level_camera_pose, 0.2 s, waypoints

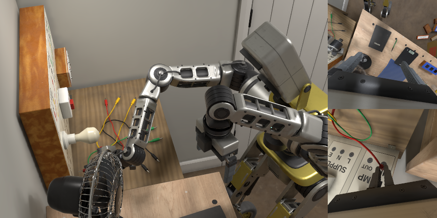R -293 1262 938, -81 56 15, 19 50 -85, 10. L 106 895 686, 0 100 0, 50 0 -87, 110. Base. Camera 1367, -2 72 70, 100 2 0
R427816485419556515519550415010 L527724422500600500550500413110 B500500500

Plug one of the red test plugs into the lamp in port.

R426816485419556515519550415000
